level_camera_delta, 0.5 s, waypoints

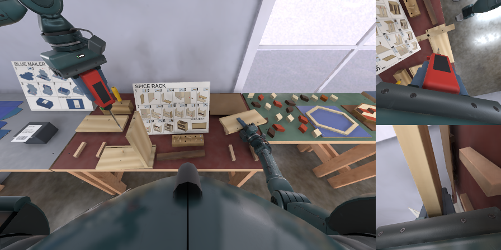R 304 553 517, -34 0 94, -1 100 0, 16. L -273 221 326, 0 100 -1, -49 -1 -87, 42. Base. Head 0 49. Camera 1403, 0 75 66, 100 0 0

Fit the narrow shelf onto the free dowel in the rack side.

R495471473500500500484 L500499500500500500490 E500500
